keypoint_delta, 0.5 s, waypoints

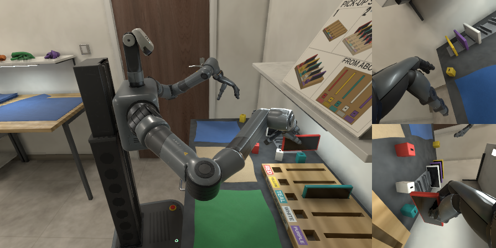R 438 464 734, 71 70 -2, 2 0 100, 6, tips 16 34 124, 24 56 126, 6 57 124, -13 42 56. L 235 427 1186, 0 100 0, -99 0 -15, 96, tips 17 13 122, 29 -106 123, 6 -107 125, -18 -107 121. Base. Camera 1379, -2 45 89, 100 5 0

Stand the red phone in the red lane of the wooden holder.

R493503429500500505499501494t505534484i498479491m500485492r500500500 L500500500 B500500500
